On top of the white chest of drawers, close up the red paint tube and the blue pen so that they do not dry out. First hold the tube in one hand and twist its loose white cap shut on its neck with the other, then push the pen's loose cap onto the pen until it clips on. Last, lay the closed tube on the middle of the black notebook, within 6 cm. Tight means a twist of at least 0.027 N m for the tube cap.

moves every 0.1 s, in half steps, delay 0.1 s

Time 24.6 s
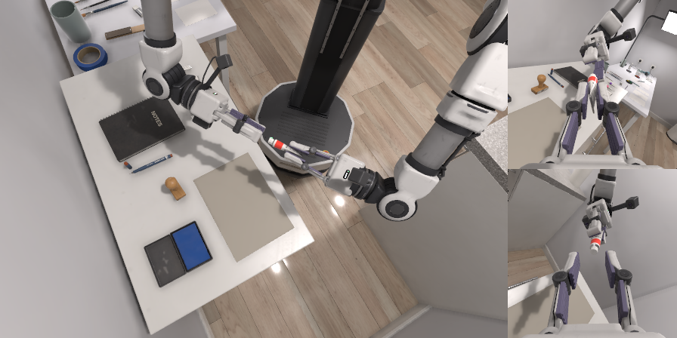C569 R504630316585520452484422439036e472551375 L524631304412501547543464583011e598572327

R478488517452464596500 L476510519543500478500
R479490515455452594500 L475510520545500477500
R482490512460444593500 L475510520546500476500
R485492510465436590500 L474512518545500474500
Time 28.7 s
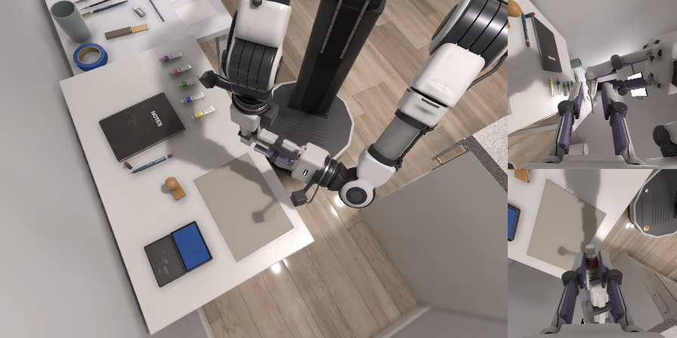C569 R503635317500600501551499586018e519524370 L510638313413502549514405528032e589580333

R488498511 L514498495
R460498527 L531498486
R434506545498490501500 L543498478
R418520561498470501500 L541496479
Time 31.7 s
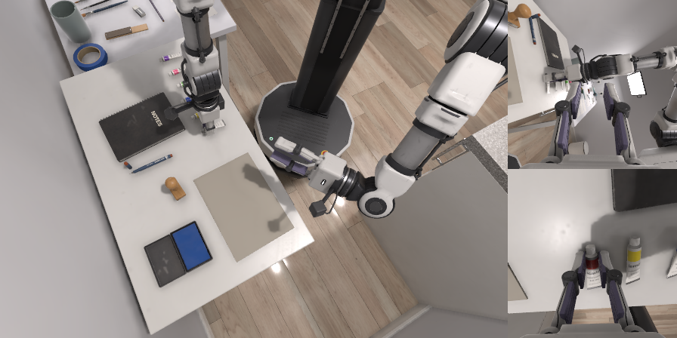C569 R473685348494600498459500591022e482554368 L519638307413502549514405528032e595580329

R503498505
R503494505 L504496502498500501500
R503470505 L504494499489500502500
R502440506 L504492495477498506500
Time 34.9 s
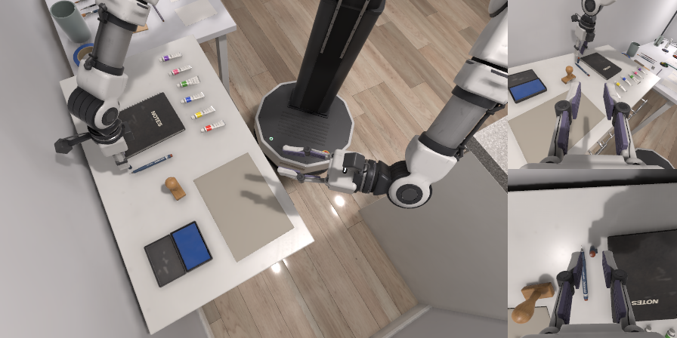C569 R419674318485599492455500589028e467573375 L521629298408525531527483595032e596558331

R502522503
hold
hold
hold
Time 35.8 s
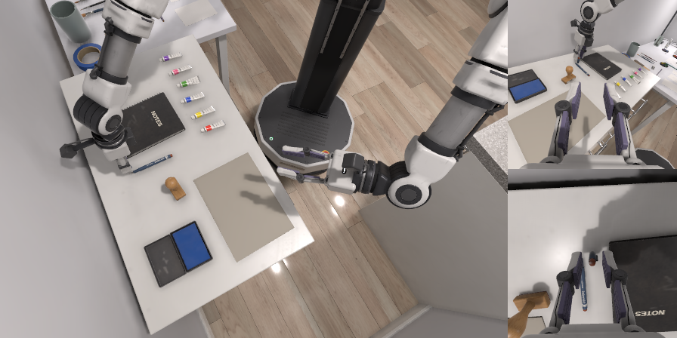C569 R419678318485599492455501589028e467579375 L521629298408525531527483595032e596558331

hold
hold
R502498503
R502500503501500502500
hold
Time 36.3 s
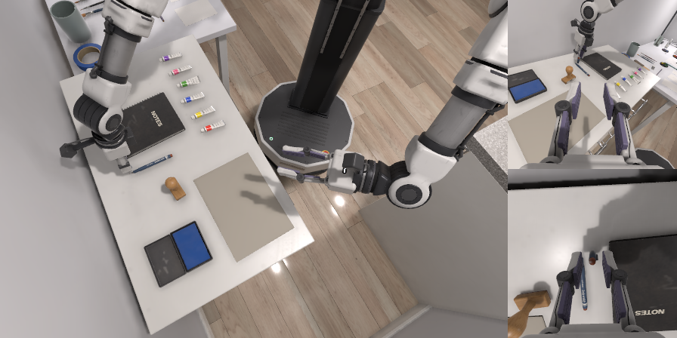C569 R419678318485599492455501589028e467579375 L521629298408525531527483595032e596558331

hold
hold
hold
R504496502500500500479
hold
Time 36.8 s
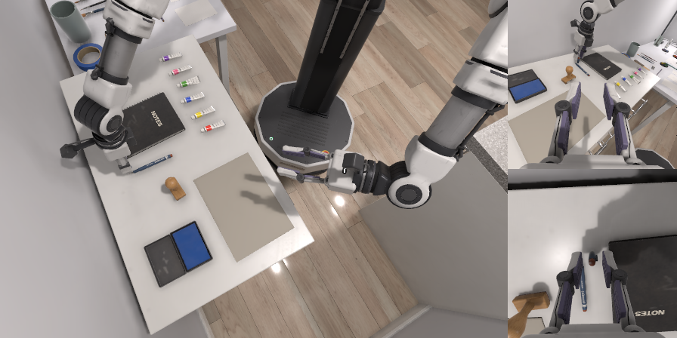C569 R419678318484598492455500589028e467579375 L521629298408525531527483595032e596558331

hold
hold
R503494505
R503466505500500500497
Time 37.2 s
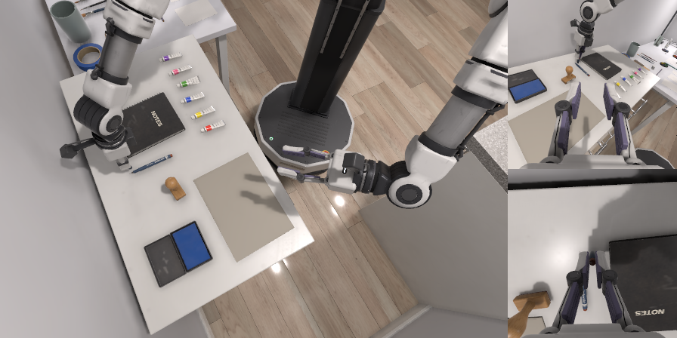C569 R419678318484598492455500589008e468580375 L521629298408525531527483595032e596558331

R507434503500496500500
R524404500502488496500
R546394500504478492500
R576398494504472488500
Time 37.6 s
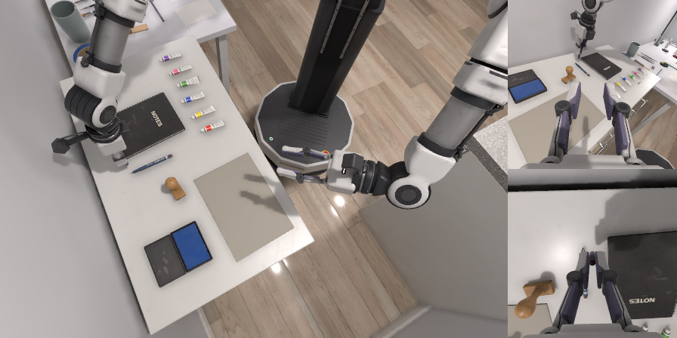C569 R420668318486599492452500588008e467568375 L521630298408525531527483595032e596558331

R600414490504468488500
R617428487504468488500
R625438487503468486500
R627442488503468486500
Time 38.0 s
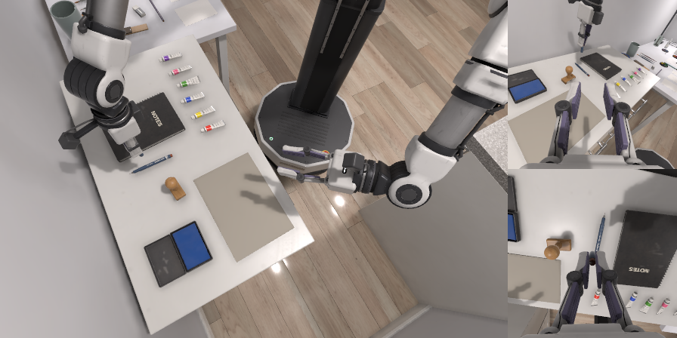C569 R438650315494599492435503576008e473548376 L521629298408525531527483595032e596558330

R627444488500468486500
R629444487500468486500
R627444488500468486500
R626446486498468487500
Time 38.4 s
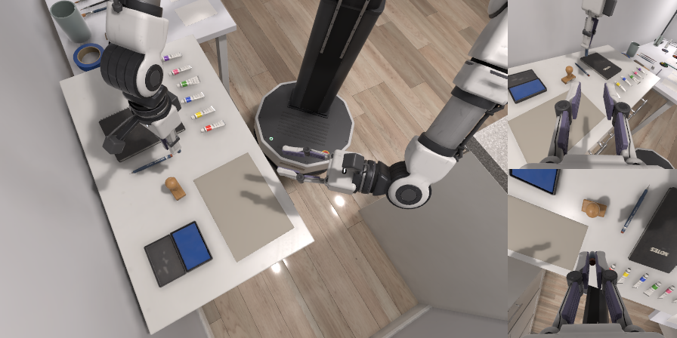C569 R463639312504600492420508560008e485535375 L521629298408525531527483595032e596558331

R627446483497468485500
R626452479497468485500
R622458477495470486500
R607470472495474486500
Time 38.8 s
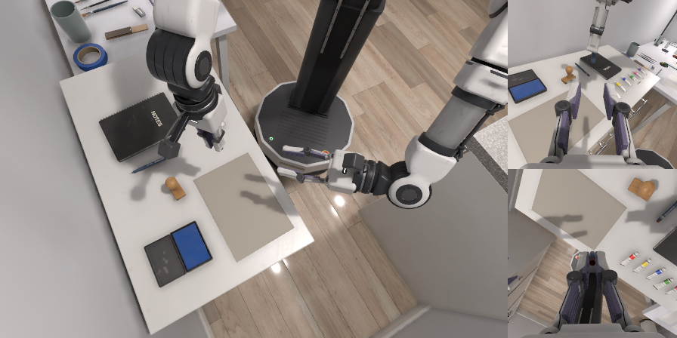C569 R490628308515599493409517539008e504525372 L521629298408525531527483595032e596558331

R591480469495478486500
R572492470495482489500
R553498475497486492500
R531498486498492494500
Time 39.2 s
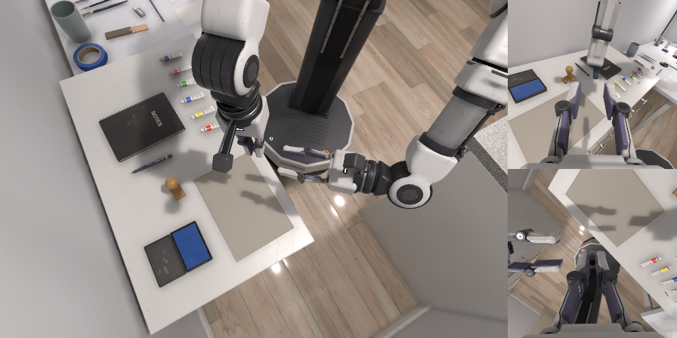C569 R506625303521597492406523526008e512526370 L521629298408525531527483595032e596558331

hold
hold
L501498504
hold
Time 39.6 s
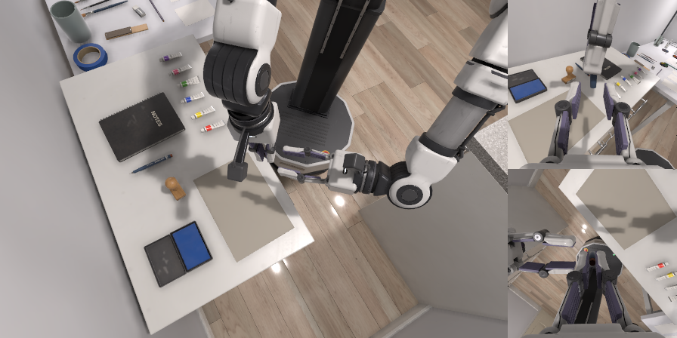C569 R509624300524597493406525523008e514528369 L521629298408525531527483595032e596558331

hold
hold
R499500503
R499500503
hold
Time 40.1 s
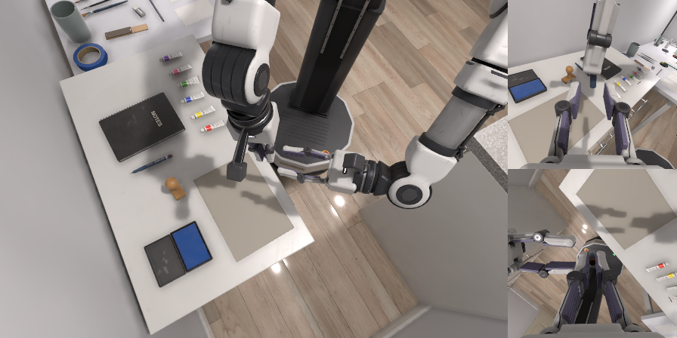C569 R509625300524597492406525523008e513528369 L521629298408525531527483595032e596558331

hold
L484504511498500504500
L464508518496500508500
L458510519
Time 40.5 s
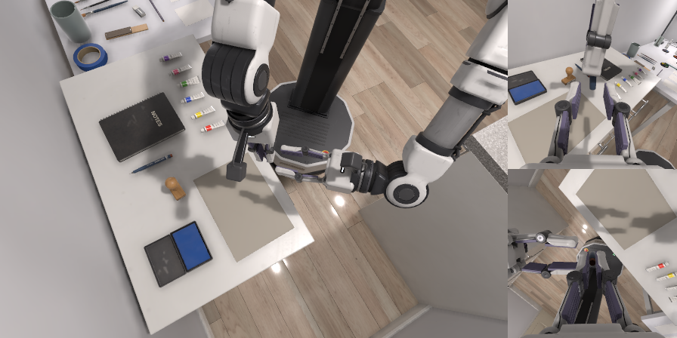C569 R509625300524597492406525523008e513528369 L519630299408524531528484595032e595559331

L465506517498498504500
L481504511
hold
hold
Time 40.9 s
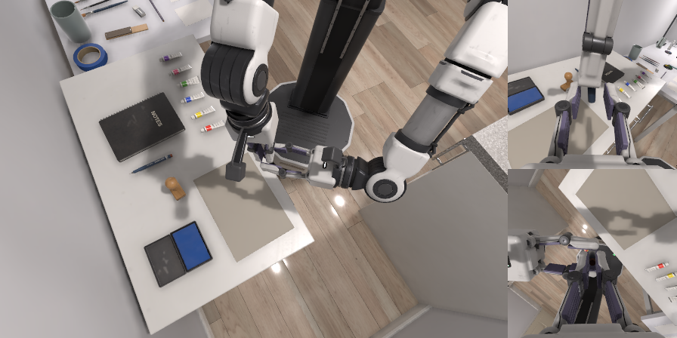C569 R509625301524597492406526523008e513528369 L513632301407522530527486595032e591562333

hold
hold
L501496502500500500475
hold
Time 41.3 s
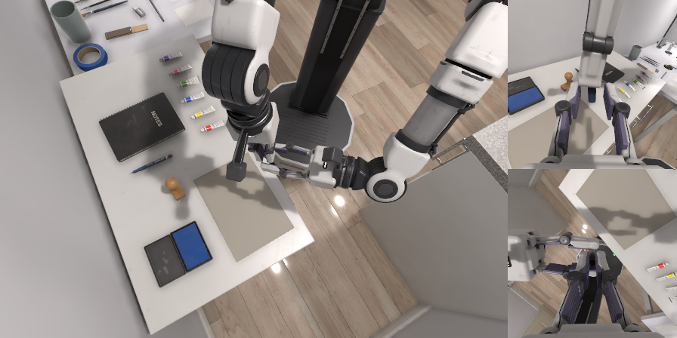C569 R509625300524597492406525523008e513528369 L513632301407522530527486595026e591562333

L502498503
hold
hold
L502498503
hold
hold
R501498502498500501521
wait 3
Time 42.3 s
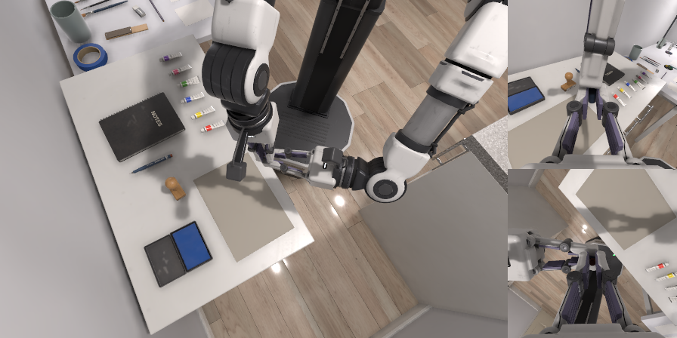C569 R509625301524597492406525522008e513528369 L513632301407522530527486595010e591562333

hold
hold
hold
hold
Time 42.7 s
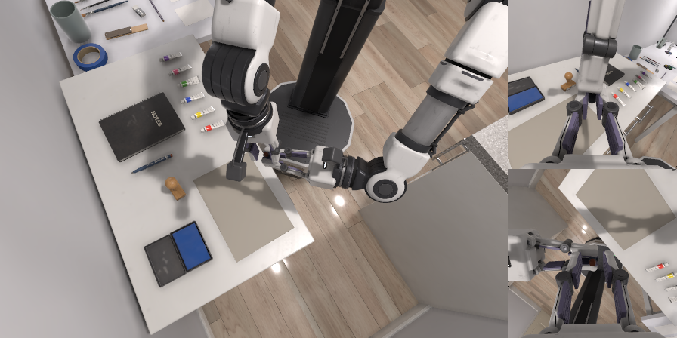C569 R509625300524597492406525522029e513528369 L513632301407522530527486595010e591562333

R497482502
R486454500
R460460508504510502500
R425504525508522504500
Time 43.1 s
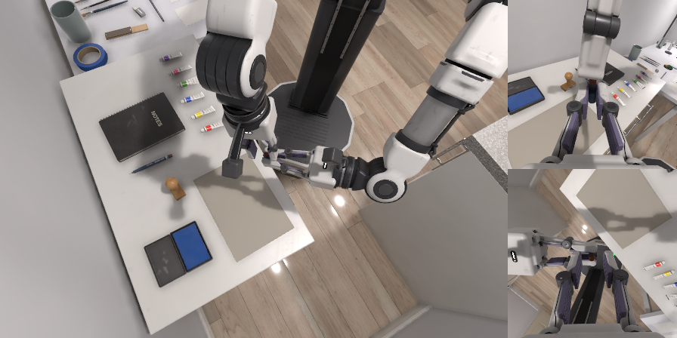C569 R505619300523597492406525525029e511525371 L513632301407522530527486595010e591562333

R401552536512532506500
R392576540511536509500
R390582541511540512500 L498500501513498498500
R394582544510540510500 L499502503535494495500
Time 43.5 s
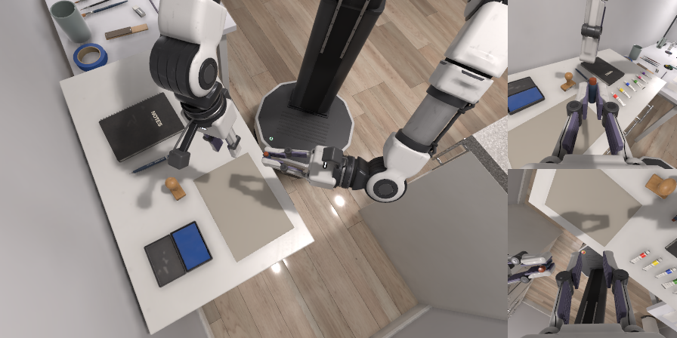C569 R487630307518598494413519545029e500529371 L513632301407522530527486595010e591562333

R395580545510540510500 L501504504559488491500
R397580544509538513500 L499508506577486488500
R394580544509538513500 L496508505587486486500
R396580542506538513500 L496510505595488486500
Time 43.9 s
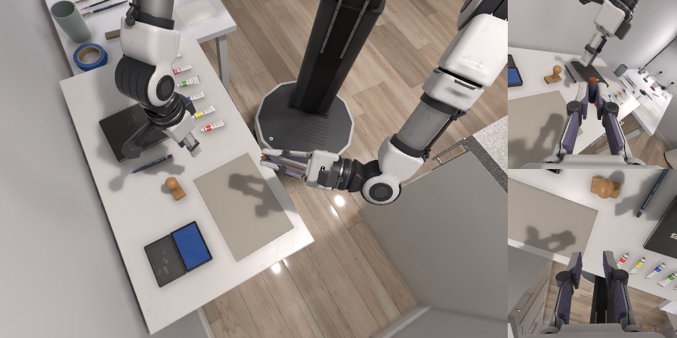C569 R466646315511599497427510568029e485539372 L512633302406515530517445582010e591566332

R397580541506538513500 L497508502596490485500
R410576538506536513500 L498510504595492486500
R431574530505532511500 L499506503586494487500
R462570519502526511500 L501506504574498488500
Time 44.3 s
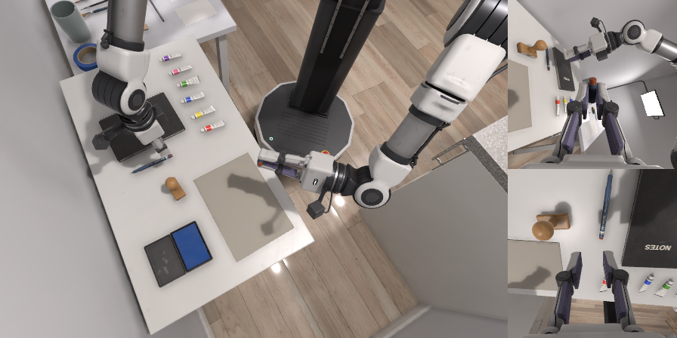C569 R446662323504600500446502584029e473552374 L510636302405505531505405530010e591574332

R487554509501518509500 L502504503552500491500
R499528503 L502500503527500496500
L504498502
hold
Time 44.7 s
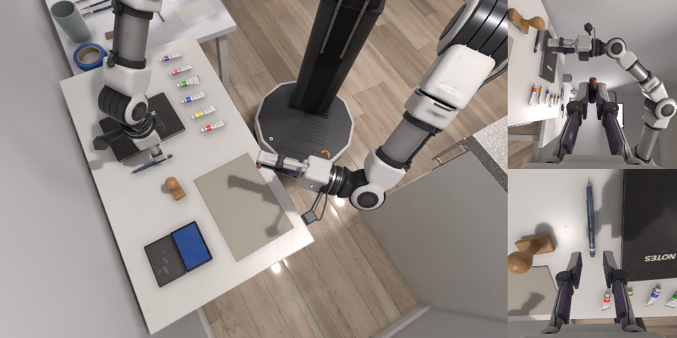C569 R442671324500600501455499589029e471561373 L510637302405501531499400500010e591578331

hold
hold
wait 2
R506496501 L504496502
hold
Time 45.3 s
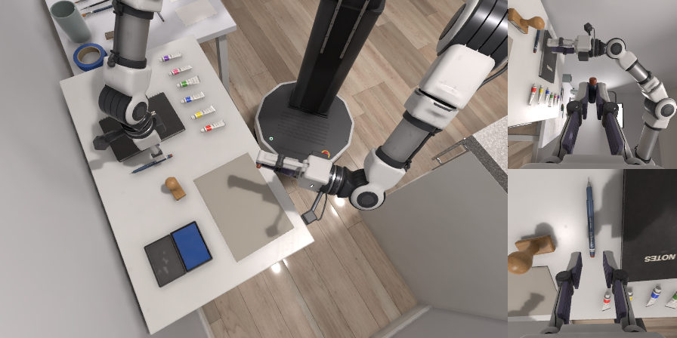C569 R442671324500600501455499589029e471561373 L510636302405500531500400500010e591578331

hold
hold
R488514496
R476532490
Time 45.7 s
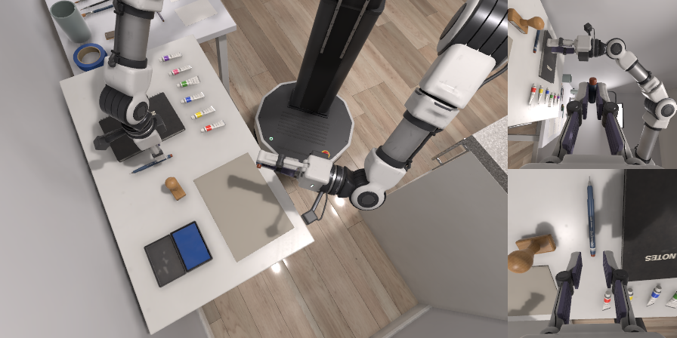C569 R442671324500600501455500589029e472563373 L510636302405500531500400500010e591578331

R474548491
R483550492497500499500
R492546498
R498536501
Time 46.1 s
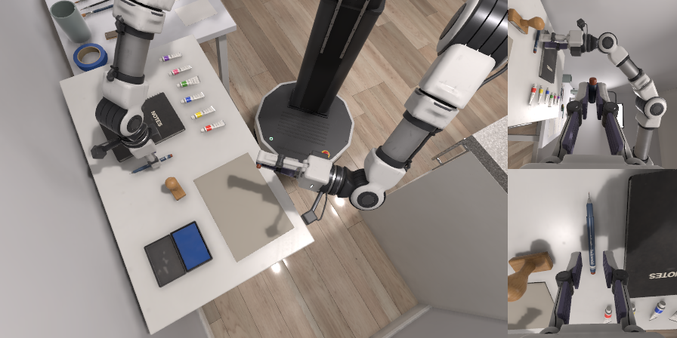C569 R437681321501600500455500589029e471576372 L510636302405501531499400500010e591578331

R504518502
hold
hold
L504498502
